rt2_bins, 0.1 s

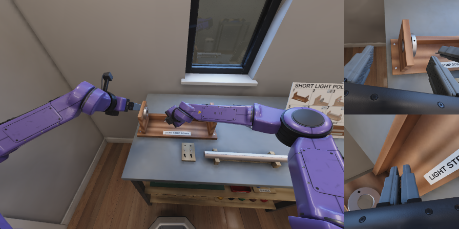R 603 21 94, 51 37 -77, -54 -56 -63, 8. L 551 197 243, 69 -18 -71, -26 -97 0, 90. Base. Head 0 45. Camera 132 0 605, 71 0 -71, 0 -100 0

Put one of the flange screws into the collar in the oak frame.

0 137 135 131 149 128 134 255 128 128 128 128 128 128 12 128 128 128 128 128
